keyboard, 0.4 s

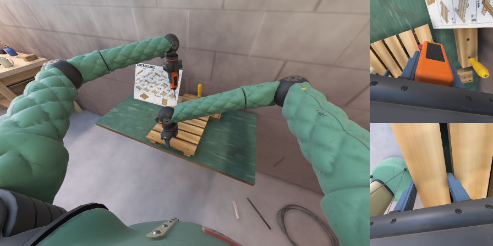R -83 603 434, 0 100 0, 39 0 92, 57. L -72 385 765, 1 100 0, 80 -1 60, 42. Base. Head 11 45. Camera 649, 0 72 70, 100 0 0

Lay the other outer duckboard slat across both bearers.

R> d1 f10 s1 x10 L> x10
